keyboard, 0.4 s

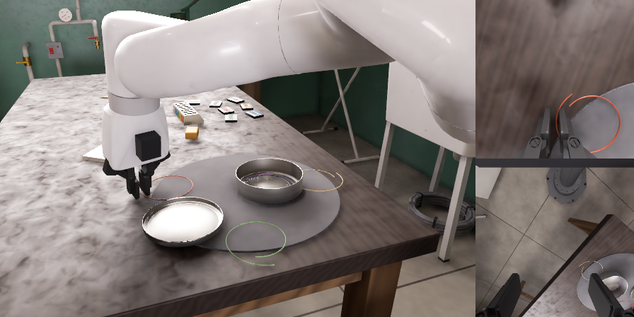R 343 132 667, 0 100 0, -59 0 -81, 89. L -177 308 579, -12 98 16, 80 0 59, 12. Camera 1155, -1 42 91, 100 1 0

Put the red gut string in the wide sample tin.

L> f1 w1 x12
